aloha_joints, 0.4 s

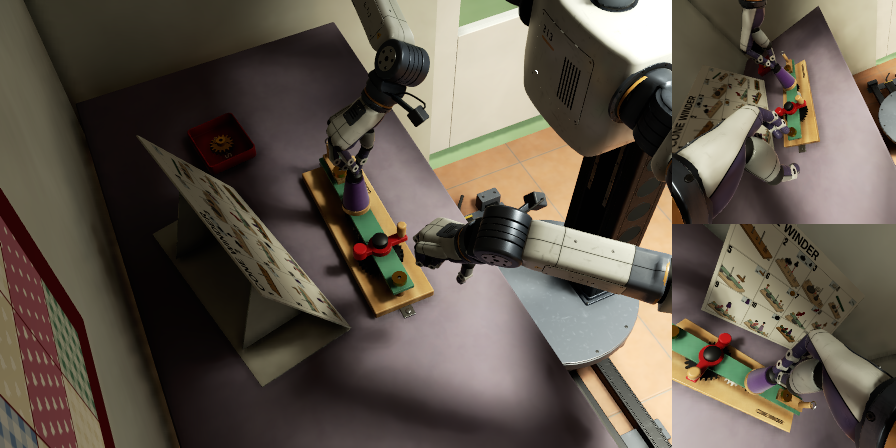R joints 108 28 -101 114 66 -80 90, 525 -37 169, 0 0 -100, 100 0 0, 0, tips 14 40 124, 23 48 125, 6 49 125, -10 40 62, -21 39 56. L joints 106 69 -99 112 116 -61 -32, 476 231 173, 0 0 -100, -34 94 0, 50, tips 15 -14 124, 23 -79 126, 6 -79 126, -10 -40 66, -21 -39 59. Torso joints 613. Base. Camera 866 853 1252, -19 -57 -80, -92 39 -6
[1.848, 1.207, -1.732, 1.952, 2.025, -1.058, -0.566, 0.52, 0.015, -0.014, 0.124, 0.023, -0.079, 0.126, 0.006, -0.079, 0.126, -0.010, -0.040, 0.066, -0.021, -0.039, 0.059, 1.883, 0.483, -1.758, 1.986, 1.156, -1.388, 1.573, 0.00, 0.014, 0.040, 0.124, 0.023, 0.048, 0.125, 0.006, 0.049, 0.125, -0.010, 0.040, 0.062, -0.021, 0.039, 0.056, 0.613, 0.000, 0.000, 0.000]

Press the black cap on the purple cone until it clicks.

[1.844, 1.201, -1.733, 1.942, 2.028, -1.057, -0.571, 0.52, 0.015, -0.014, 0.125, 0.023, -0.079, 0.126, 0.006, -0.079, 0.126, -0.010, -0.041, 0.066, -0.022, -0.039, 0.059, 1.865, 0.478, -1.790, 1.983, 1.126, -1.363, 1.589, 0.00, 0.015, 0.048, 0.122, 0.022, 0.045, 0.124, 0.006, 0.046, 0.123, -0.010, 0.041, 0.061, -0.021, 0.040, 0.055, 0.613, 0.000, 0.000, 0.000]
